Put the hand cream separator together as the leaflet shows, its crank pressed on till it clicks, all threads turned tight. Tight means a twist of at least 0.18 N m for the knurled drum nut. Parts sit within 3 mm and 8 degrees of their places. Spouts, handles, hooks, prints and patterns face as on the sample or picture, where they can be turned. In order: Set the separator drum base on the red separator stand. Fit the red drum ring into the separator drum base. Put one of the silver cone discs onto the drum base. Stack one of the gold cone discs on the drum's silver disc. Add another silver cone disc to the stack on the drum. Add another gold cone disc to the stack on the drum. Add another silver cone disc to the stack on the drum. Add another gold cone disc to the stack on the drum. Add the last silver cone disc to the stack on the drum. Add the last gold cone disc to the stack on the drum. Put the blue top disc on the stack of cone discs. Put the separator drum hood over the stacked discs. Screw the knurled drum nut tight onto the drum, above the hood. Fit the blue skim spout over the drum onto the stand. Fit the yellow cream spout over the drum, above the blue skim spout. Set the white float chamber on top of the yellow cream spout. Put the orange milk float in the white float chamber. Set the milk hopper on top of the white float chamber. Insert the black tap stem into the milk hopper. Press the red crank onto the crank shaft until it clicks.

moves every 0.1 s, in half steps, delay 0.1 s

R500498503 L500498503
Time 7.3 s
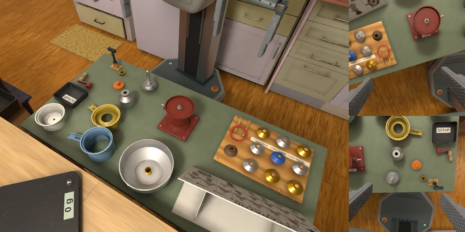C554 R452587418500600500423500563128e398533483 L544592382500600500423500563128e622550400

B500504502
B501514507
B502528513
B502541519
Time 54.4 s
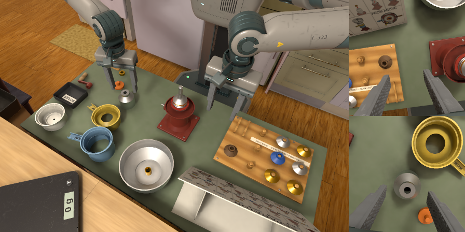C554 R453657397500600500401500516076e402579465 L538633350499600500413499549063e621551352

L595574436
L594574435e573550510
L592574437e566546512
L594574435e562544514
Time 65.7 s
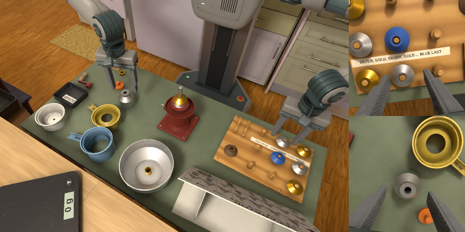C554 R453657397500600500401500516076e403578465 L600669351500600500413499549063e678578376

L503524500
hold
hold
hold
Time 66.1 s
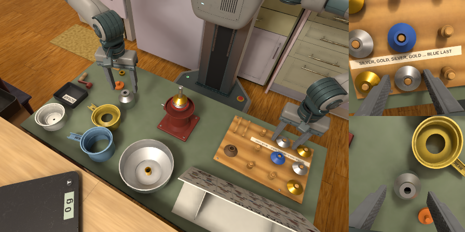C554 R453657397500600500401500516076e403578465 L602674350500600500413500549063e678579376

hold
hold
L498496503
L495496504
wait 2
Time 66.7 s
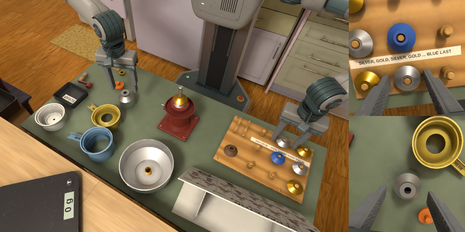C554 R453657397500600500401500516076e403578465 L601674350500600500413500549063e678579376

hold
hold
L502498501500500500481
hold
hold
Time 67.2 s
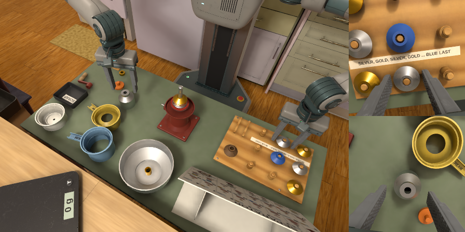C554 R453657397500600500401500516076e403578465 L601674350500600500413500549050e678579376

L499498502
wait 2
L500476503
L498454503
L485422506
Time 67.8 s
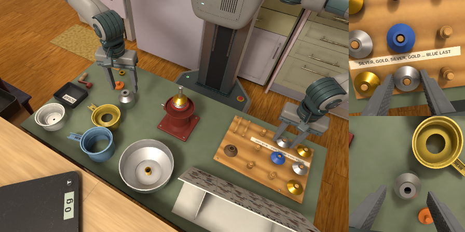C554 R453657397500600500401500516076e403578465 L601674350500600500413500549050e678579376

L468404509e484468488
L446394515e466456472
L426394519
L410402523
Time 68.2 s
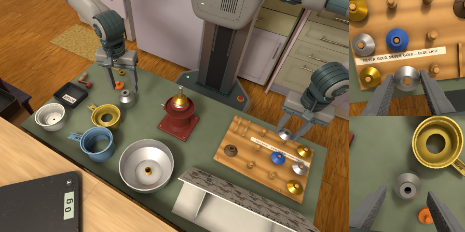C554 R453657397500600500401500516076e403579465 L597660351500600500413500549050e677575375

L398410526
L391418529e404436441
L387424531e395432444
L384430531
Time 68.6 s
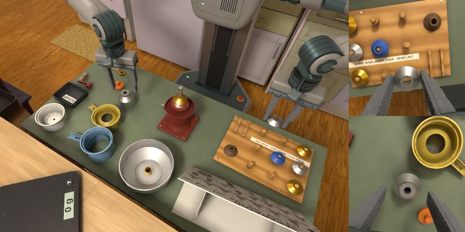C554 R453657397500600500401500516076e403578465 L581645355500600500413500549050e665566366

L383434530
L380440530
L377444531e373444463
L374450531e370446470
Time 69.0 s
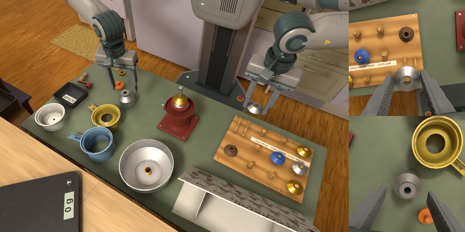C554 R453657397500600500401500516076e403579465 L562634360501600500413501549050e646555358

L373454533e368450476
L370460533e366458482
L370466533e364464488
L370474533e363472493
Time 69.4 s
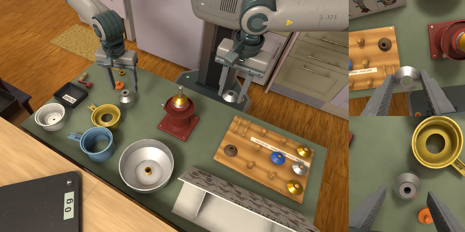C554 R453657397500600500401500516076e403579465 L541626364501600500413501549050e624546354

L370480533e364480498
L376490532e369488502
L386498529e381496506
L406506525
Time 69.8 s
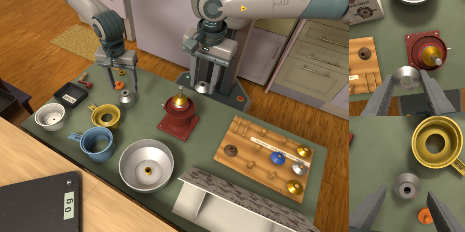C554 R453657397500600500401500516076e403578465 L520623370501600500413501549050e602541354

L431510518
L460508510
L484504505
L496500502
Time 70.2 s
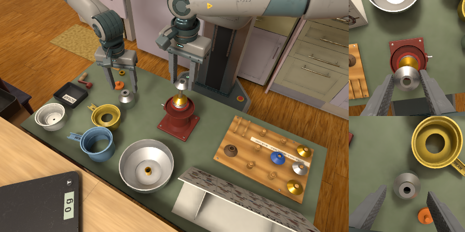C554 R453657397500600500401500516076e403578465 L506624373501600500413501549050e588542355

hold
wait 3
L504498501
hold
L504500501
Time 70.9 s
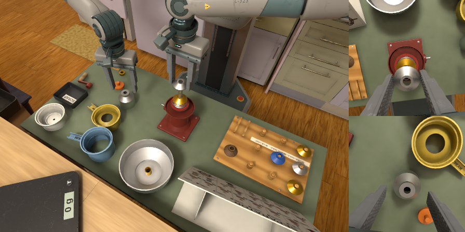C554 R453657397500600500401500516076e403578465 L506624373500600500413500549050e587542355

hold
hold
L502514501
L503530500
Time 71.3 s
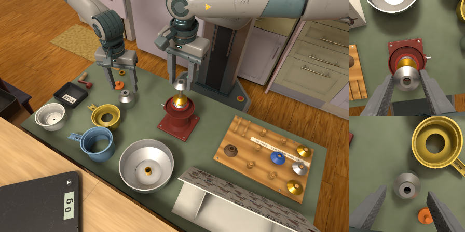C554 R453657397500600500401500516076e402579465 L506624373500600500413500549050e587542355

L503540500
L502542501
L502548501
L502556504e489530492
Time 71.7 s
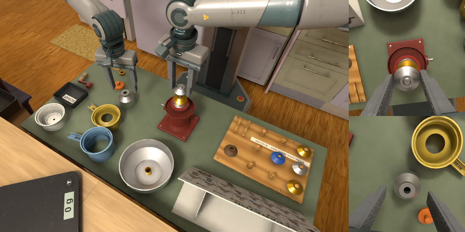C554 R453657397500600500401500516076e403579465 L506631373500600500413500549050e587545353

L503558502e489532492
L502550501e490526493
L502532501
L502514501
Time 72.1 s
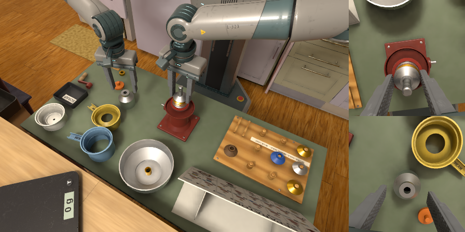C554 R453657397500600500401500516076e403579465 L506640373500600500413500549050e585550352

hold
hold
hold
L503502500500500500513
hold
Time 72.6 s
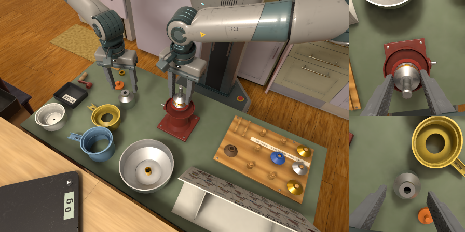C554 R453657397500600500401500516076e403578465 L506641373500600500413500549050e585551352

hold
hold
L502484501
L502464501
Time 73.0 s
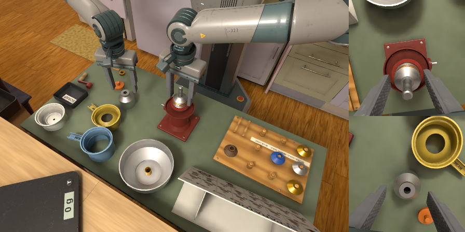C554 R453657397500600500401500516076e403578465 L506641373500600500413500549063e585551352

L507434498
L516408492
L537400478
L564410458e578464506
